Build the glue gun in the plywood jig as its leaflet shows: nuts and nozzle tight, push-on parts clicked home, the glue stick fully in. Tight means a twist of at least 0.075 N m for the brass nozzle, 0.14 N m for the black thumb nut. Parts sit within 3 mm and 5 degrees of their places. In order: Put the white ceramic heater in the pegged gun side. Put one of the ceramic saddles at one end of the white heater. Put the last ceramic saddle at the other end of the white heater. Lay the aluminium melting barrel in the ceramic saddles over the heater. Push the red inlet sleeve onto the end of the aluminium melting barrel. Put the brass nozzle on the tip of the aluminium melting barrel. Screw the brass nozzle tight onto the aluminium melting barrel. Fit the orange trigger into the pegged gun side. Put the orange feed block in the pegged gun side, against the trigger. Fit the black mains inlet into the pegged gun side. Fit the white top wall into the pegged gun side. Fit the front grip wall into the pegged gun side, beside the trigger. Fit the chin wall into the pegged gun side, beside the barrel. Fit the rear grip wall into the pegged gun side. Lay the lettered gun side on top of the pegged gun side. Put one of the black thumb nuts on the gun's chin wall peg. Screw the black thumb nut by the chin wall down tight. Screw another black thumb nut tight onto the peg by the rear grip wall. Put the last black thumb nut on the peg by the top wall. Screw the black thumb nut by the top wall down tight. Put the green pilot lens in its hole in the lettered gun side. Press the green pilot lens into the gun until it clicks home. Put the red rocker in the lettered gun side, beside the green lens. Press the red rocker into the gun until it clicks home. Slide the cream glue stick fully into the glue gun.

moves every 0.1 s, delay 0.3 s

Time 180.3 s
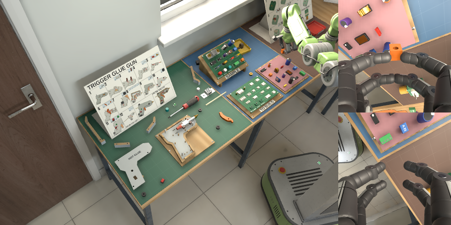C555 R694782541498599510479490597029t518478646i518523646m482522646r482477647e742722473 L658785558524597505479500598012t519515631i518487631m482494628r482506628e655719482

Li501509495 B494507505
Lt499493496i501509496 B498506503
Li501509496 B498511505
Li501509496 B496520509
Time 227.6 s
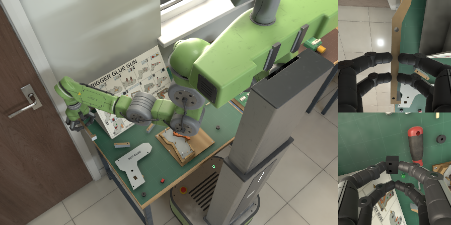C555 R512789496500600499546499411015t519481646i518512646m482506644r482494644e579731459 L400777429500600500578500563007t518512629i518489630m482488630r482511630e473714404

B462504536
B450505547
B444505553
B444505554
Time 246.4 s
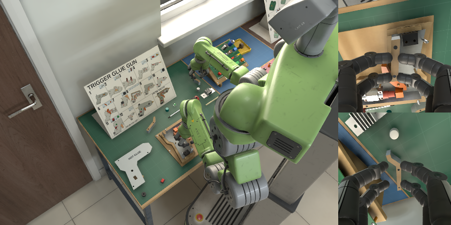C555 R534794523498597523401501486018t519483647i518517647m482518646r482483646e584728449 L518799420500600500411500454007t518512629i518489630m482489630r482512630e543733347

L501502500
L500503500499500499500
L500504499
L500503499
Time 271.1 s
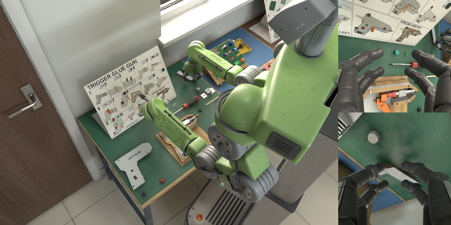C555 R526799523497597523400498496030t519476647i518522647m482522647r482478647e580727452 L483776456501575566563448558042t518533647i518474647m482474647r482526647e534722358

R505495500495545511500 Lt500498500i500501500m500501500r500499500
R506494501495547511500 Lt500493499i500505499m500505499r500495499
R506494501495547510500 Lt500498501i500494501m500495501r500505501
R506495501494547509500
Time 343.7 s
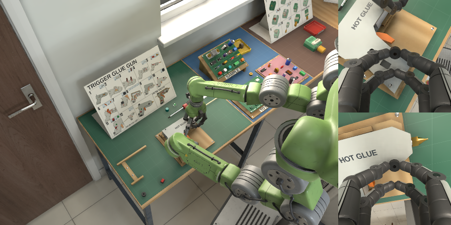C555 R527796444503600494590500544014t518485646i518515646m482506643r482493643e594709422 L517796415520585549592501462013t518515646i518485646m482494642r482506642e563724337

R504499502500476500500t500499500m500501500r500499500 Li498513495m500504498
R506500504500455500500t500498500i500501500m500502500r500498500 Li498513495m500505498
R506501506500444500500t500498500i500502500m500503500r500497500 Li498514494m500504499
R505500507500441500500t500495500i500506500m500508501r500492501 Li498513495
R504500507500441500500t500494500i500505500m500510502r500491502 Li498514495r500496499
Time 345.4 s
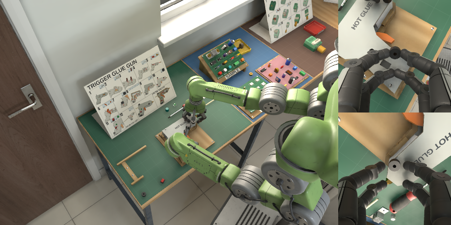C555 R525796453500600506401500490028t518478647i518522647m482522646r482478647e596721421 L517796415520585549592501462013t518515646i518485646m482494642r482506642e563724337

R495499493500441500500 Li498513495
R497500492500441500500 Li498514494r500496499
R499500492500441501500 Li498513495m500505498
R501500492500441501500 Li498513495
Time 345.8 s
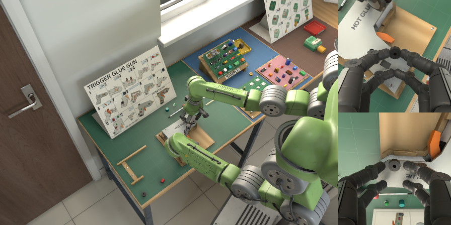C555 R522796451495600504443500418028t518478647i518522647m482522646r482478647e597723421 L517796415520585549592501462013t518515646i518486646m482494642r482506642e563724337

R503500492500441500500 Li498513495m500504499r500495498
R504500492500441500500 Li498513495
R504499493500440500500t500503500i500497500m500498500r500503500 Li498513495
R507500494500441500500t500506500i500495500m500492500r500505500 Li498513495m500505498
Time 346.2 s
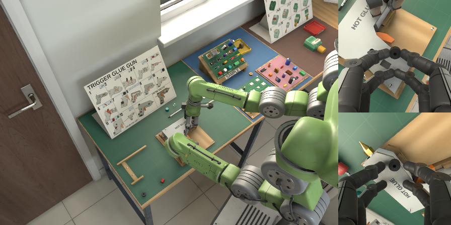C555 R521796448493600499514500401028t518478647i518522647m482522646r482478647e597725421 L517796415520585549592501462013t518515646i518486646m482494642r482506642e563724337

R507499496500445500500i500495500m500491500r500505500 Li498513495
R505500497500465500500t500506500i500495500m500495500r500505500 Li498514495m500504499
R501499499500490500500t500501500i500495500m500496500r500505500 Li498513495
R498500501500521500500t500501499i500498499m500499499r500501499 Li498514494
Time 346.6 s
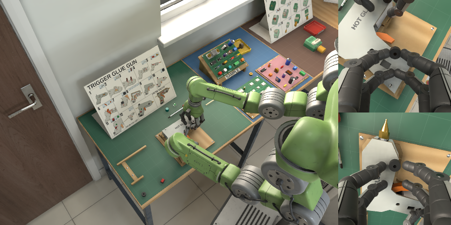C555 R524797444497600494589500454021t518482647i518519647m482517646r482481647e598728421 L517796415520585549592501462013t518515646i518486646m482494642r482506642e563724337

R495500503500545500500t500505498i500493497m500494498r500505498 Li498513495m500505498
R495500505500556500500t500509496i500489495m500490496r500509496 Li498513495
R495499506500558500500t500510496i500487495m500489496r500511496 Li498514495m500504499
R496500507500558500500 Li498513495
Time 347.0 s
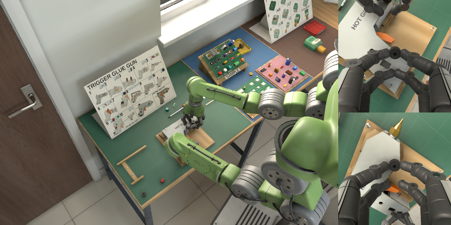C555 R524796444497600494589500454016t518484647i518516647m482513646r482486646e597727421 L517796415520585549592501462013t518515646i518486646m482494642r482506642e563724337

R498499507500558500500i500487495 Li498513495
R500499508500558500500 Li498513495m500505498
R501499508501558500500 Li498513495
R503499507501558500500 Li498514494m500504499
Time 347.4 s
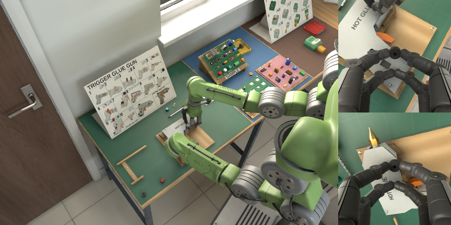C555 R522797447494600497535499406014t518485646i518515646m482505643r482493643e597725421 L517796415520585549592501462013t518515646i518486646m482494642r482506642e563724337

R504499507500558500500 Li498513495
R506499506500558500500 Li498514494
R507499505500558500500 Li498513495m500505498
R508499503500558500500 Li498513495
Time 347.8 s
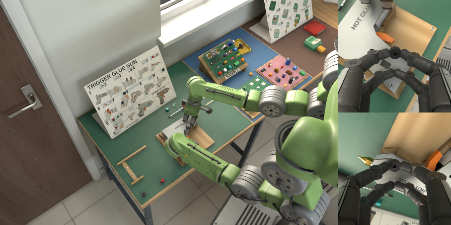C555 R522797451494600504445500416014t518485646i518515646m482505643r482493643e597723421 L517796415520585549592501462013t518515646i518486646m482494642r482506642e563724337

R508499502500559500500 Li498514495m500504499
R509499500500559500500 Li498513495
R508499498500558500500 Li498514494
R508499497500558500500 Li498513495m500505498
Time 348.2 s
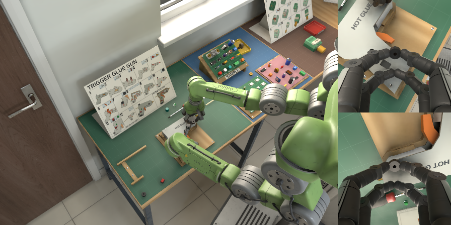C555 R525797452499600506401500485014t518485646i518515646m482505643r482493643e597720421 L517796415520585549592501462013t518515646i518486646m482494642r482506642e563724337

R507499495500558499500 Li498513495
R506499494500558499500 Li498514495m500504499
R505499493500558500500 Li498514494
R503499492500558500500 Li498513495
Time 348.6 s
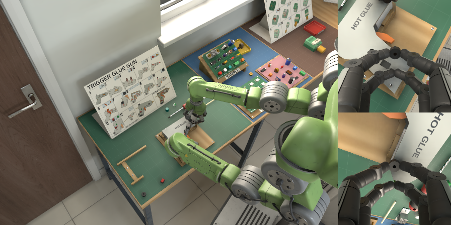C555 R528797452504600505423500564014t518485646i518515646m482505643r482493643e596716421 L517796415520585549592501462013t518515646i518486646m482494642r482506642e563724337

R502499492500558500500 Li498513495m500505498
R500499492500558500500 Li498513495
R498499493500555500500 Li498514494m500504499
R499499495500535500500 Li498514494
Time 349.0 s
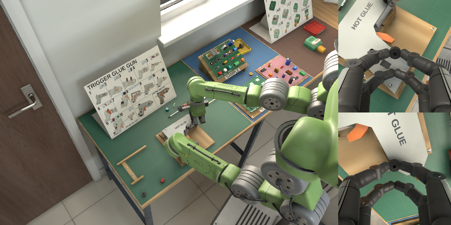C555 R530797448507600500496500600014t518485646i518515646m482505643r482493643e595712422 L517796415520585549592501462013t518515646i518486646m482494642r482506642e563724337

R500499498500514500500 Li498514494
Li498513495m500505498
Li498513495
Rt501507498i500490497m500497499r500503499 Li498513495m500504499
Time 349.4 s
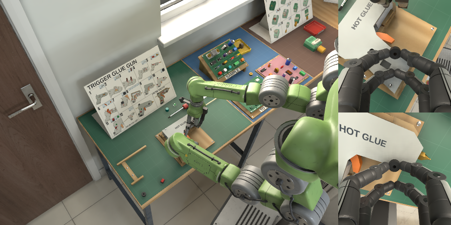C555 R529797446506600496555500584014t518485646i518515646m482505643r482493643e594710422 L517796415520585549592501462013t518515646i518486646m482494642r482506642e563724337

Rt500502499i500497499m500499499r500501499e502503500 Li498513495
R501498500t500499500i500501500m500501500r500499500 Li498513495
Rt500499500i500501500m500501500r500499500 Li498513495m500505498
Rt500499500i500502500m500502500r500498500e503506499 Li498513495
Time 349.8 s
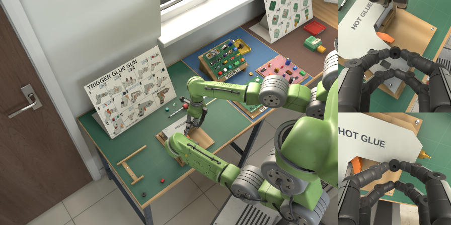C555 R529797446506600496556500583015t518484647i518515646m482506644r482492644e594710422 L517796415520585549592501462013t518515646i518486646m482494642r482506642e563725337

R501500500500500501500t500498500i500502500m500503500r500497500e503508499 Li498513495e499500500
Rt500495500i500505500m500508501r500493501 Li498513495m500504499
Ri500504500m500511502r500491502 Li498513495
Rt500498500m500510502r500492502 Li498513495m500505498
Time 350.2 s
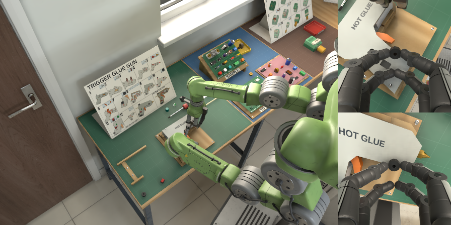C555 R529796446506600496555500583020t518482647i518517647m482508643r482490644e595712422 L517796415520585549592501462013t518515646i518486646m482494642r482506642e563725337

R500499499t501504500i500497500m500501502r500499502 Li498513495
R500500499t501506500i500495500r500502501 Li498513495
R500500499501500499500t500506500i500495500r500503501 Li498513495m500504499
R500500499t500506500i500495500m500496500r500504500 Li498513495
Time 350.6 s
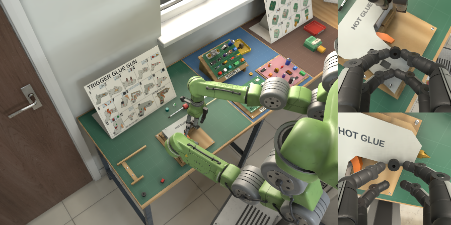C555 R529796446505600496556501583025t518479647i518520647m482518646r482482646e595713422 L517796415520585549592501462013t518515646i518486646m482494642r482506642e563725337

R500500499t500501500i500498500m500499500r500502500 Li498513495m500505498r500496499
Rt500510496i500486494m500487495r500513495 Li498513495
Rt500518490i500473486m500476487r500524487 Li498513495
R500500500500503500500t500525486i500464479m500469481r500531481 Li498513495m500504499r500495498
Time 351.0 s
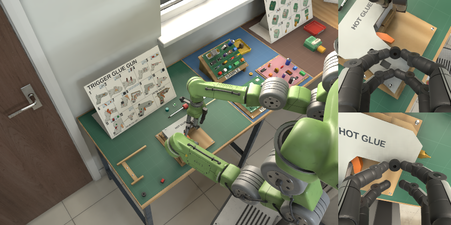C555 R529796446506600497556499583017t518484647i518517647m482514646r482486647e595712422 L517796415520585549592501462013t518515646i518486646m482494642r482506642e563725337

R500499499500507500500m500475485r500524485 Li498513495
R499499498500513500500t500524487m500475485r500525485 Li498513495r500496499
R499499498500518500500i500465480 Li498513495m500505498
R499499498500521501500 Li498513495
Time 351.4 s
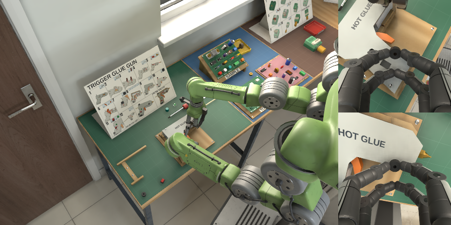C555 R529797446506600496559499581013t518486646i518515646m482505642r482495642e594712422 L517796415520585549592501462013t518515646i518486646m482494642r482506642e563725337

R498499498500521501500 Li498513495m500504499r500495498
R499499498500513500500 Li498513495
R500499499500505500500 Li498513495m500505498r500496499
Li498513495
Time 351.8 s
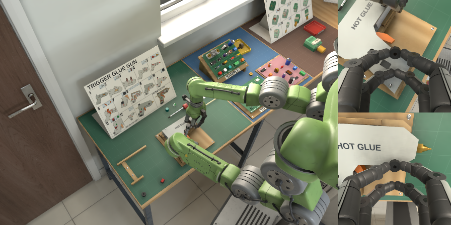C555 R528797445504600495579500561013t518486646i518515646m482505642r482495643e594711422 L517796415520585549592501462013t518515646i518486646m482494642r482506642e563725337

Li498513495m500504499r500495498
R501499499500501500500 Li498513495
R500499499500507500500e500503500 Li498513495r500496499
R499499498500513500500 Li498513495m500505498
R499499499500511500500 Li498512495r500495498
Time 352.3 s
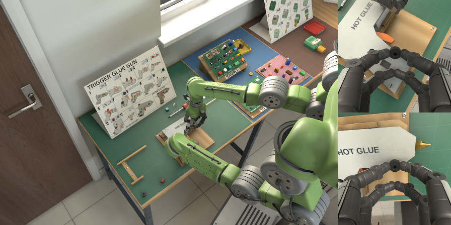C555 R528797445504600494582500558012t518486646i518515646m482505642r482495643e594711422 L517796415520585549592501462013t518515646i518486646m482494642r482506642e563725337

R500499499 Li498513495m500504499r500496499
Li498513495
Li498513495
Rt501518491i499472486m500481489r500519489 Li498513495
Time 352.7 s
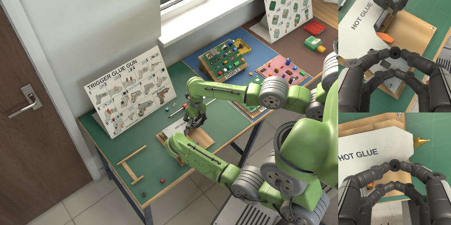C555 R528797444504600494588500547013t518486646i518515646m482505642r482495643e594712422 L517796415520585549592501462013t518515646i518486646m482494642r482506642e563725337

Rt500506498i500490497m500493497r500507497 Li498513495
R501498499500498500500t500499500i500501500m500501500r500499500 Li498513495
R503498500500487501500t500499500m500501500r500499500 Li498513495
R505499502500475501500t500499500i500501500m500501500r500499500 Li498513495
R505499503501468500500t500498500i500501500m500502500r500499500 Li498513495r500495498
R504499503501469500500t500495500i500504500m500507501r500493501 Li498513495
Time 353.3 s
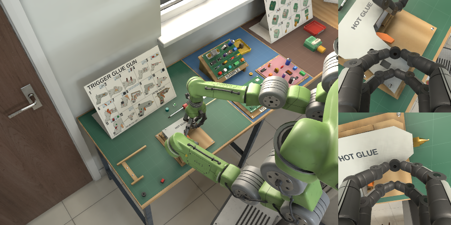C555 R528796444504600494587500549016t518485646i518517647m482506643r482493643e595712422 L517796415520585549592501462013t518515646i518486646m482494642r482506642e563725337

R503500501500480500500t500494500m500510502r500490502 Li498513495m500505498
Rt501497500m500510502r500490502 Li498513495
R501500500500499500500m500508502r500493502 Li498513495m500504499
Rr500495501 Li498513495
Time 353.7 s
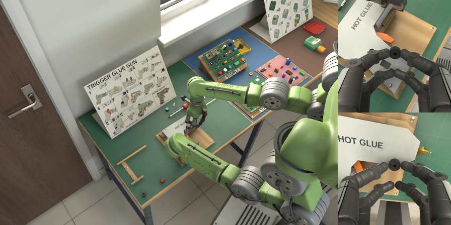C555 R529796445505600496559500581023t518481646i518519646m482511644r482489644e596713421 L517796415520585549592501462013t518515646i518486646m482494642r482506642e563725337

Rt500502500i500497500m500499501r500501501 Li498513495
R500500500t500504500i500495500m500497501r500503501 Li498513495m500505498
R499501501t500504500m500496500r500504500 Li498513495
Rt500504500i500495500m500495500r500505500 Li498513495
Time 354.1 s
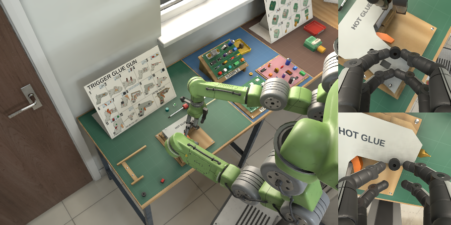C555 R529796446505600496557500582026t519479646i518521646m482520646r482480646e596713421 L517796415520585549592501462013t518515646i518486646m482494642r482506642e563725337

Rt500504500i500495500m500495500r500505500 Li498513495m500504499
Rt500501500i500499500m500499500r500501500e499504501 Li498513495
Rt500509496i500486494m500488494r500512494 Li498513495
R501499499500503500500t500519491i500473486m500475487r500525487 Li498513495m500505498
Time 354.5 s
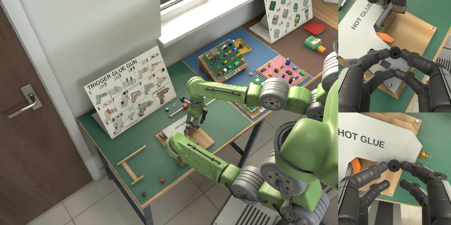C555 R529797446505600496557500582017t519483647i518516647m482515647r482485647e595713422 L517796415520585549592501462013t518515646i518486646m482494642r482506642e563725337

R500499499500507500500t500525487i500465479m500469481r500531481 Li498513495
R499499498500513500500m500476485r500524485 Li498513495m500504499
R499499497500518500500t500525487i500465480m500475485r500525485 Li498513495
R498499497500521500500 Li497513495
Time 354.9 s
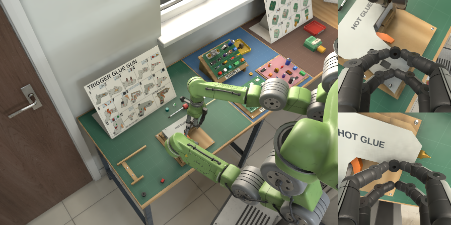C555 R529797446505600496559500581013t519485646i518514646m482505642r482495642e595713422 L517796415520585549592501462013t518515646i518486646m482494642r482506642e563725337

R498499498500520500500t500521490i500468483m500479488r500522488 Li498513495m500505498
R499499498500513500500t500518492i500473487m500483491r500517491 Li498513495
Rt501520490i500470484m500480488r500520488 Li497513495m500504499
Rt501523489i500467481m500477486r500524486 Li497513495
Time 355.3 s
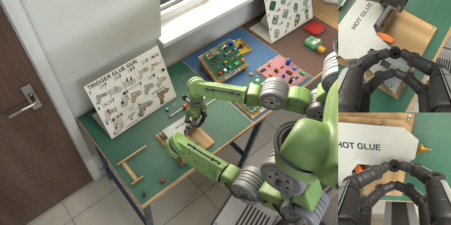C555 R528797445505600495578500563012t518486646i518514646m482505642r482495642e594712422 L517796415520585549592501462013t518515646i518486646m482494642r482506642e563725337

Rt501524487i500465479m500475484r500525484 Li497513495
R501499499500502500500t501524488 Li498513495m500505498
R500499499500508500500 Li498513495
R499499499500513500500 Li497513495m500504499
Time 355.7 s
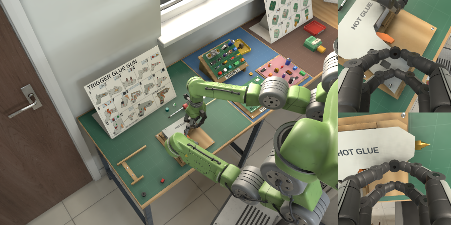C555 R528797445504600494582500557012t517486646i518514646m482505643r482495643e594712422 L517796415520585549592501462013t518515646i518486646m482494642r482506642e563725337

R499499499500510500500 Li497513495
Re503508499 Li497513495
Re503508498 Li498513495m500505498
Li498513495
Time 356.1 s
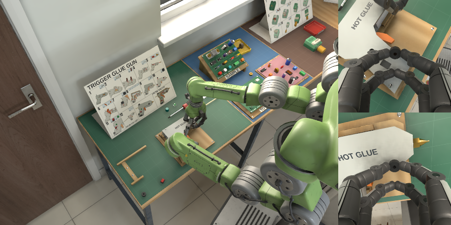C555 R528797444504600494588500547012t518486646i518514646m482505643r482495643e594711422 L517796415520585549592501462013t518515646i518486646m482494642r482506642e563725337

Li497513495m500504499
Rt501518491i499472486m500481489r500519489 Li497513495
R501498499t500506498i500490497m500493497r500507497 Li497513495
R501498499500498500500t500499500i500501500m500501500r500499500 Li498513495m500505498
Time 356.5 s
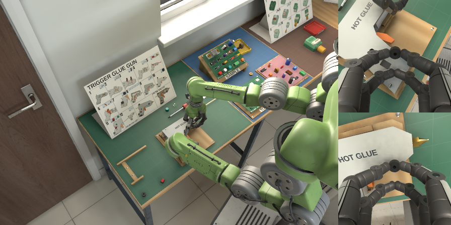C555 R528797444504600494589500546012t518486646i518514646m482505643r482495643e595713422 L517796415520585549592501462013t518515646i518486646m482494642r482506642e563725337

R502498500500487500500t500499500m500501500r500499500 Li498513495
R504499501500474501500t500499500i500501500m500501500r500499500 Li497513495m500504499
R505499502500467500500t500498500i500501500m500502500r500498500 Li497513495
R504499503500468500500t500495500i500504500m500507501r500493501 Li497513495
R502499502500479500500t501494500i500505500m500510502r500490502 Li497512495m500505498
